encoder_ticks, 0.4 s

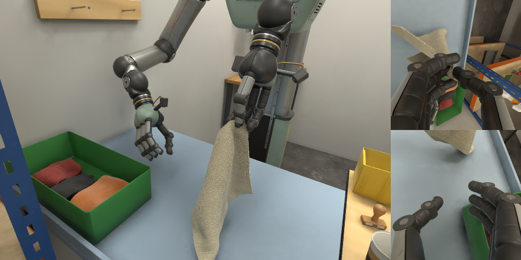R joints 1 32 -14 99 -62 -17 88, 466 -125 140, 28 68 -68, 96 -12 27, 40, tips 0 -30 145, 23 28 147, 0 28 146, -23 28 147. L joints 101 26 -116 127 -72 -34 11, 494 111 313, 50 0 -87, 87 3 50, 0, tips 0 3 141, 23 -3 143, 0 -13 147, -23 -4 144. Torso joints 940. Base. Camera 922 271 506, -76 -47 -44, -55 83 5
2059,2412,1891,3169,1339,1857,3055,40,0,-30,145,23,28,147,0,28,146,-23,28,147,3199,2349,728,3496,1232,1658,2169,0,0,3,141,23,-3,143,0,-13,147,-23,-4,144,940,0,0,2048

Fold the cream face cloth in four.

2060,2410,1891,3157,1331,1876,3051,40,0,-30,145,23,28,147,0,28,146,-23,28,147,3211,2349,731,3513,1224,1661,2169,0,0,-4,138,23,-4,144,0,-2,143,-23,-2,143,939,0,0,2048
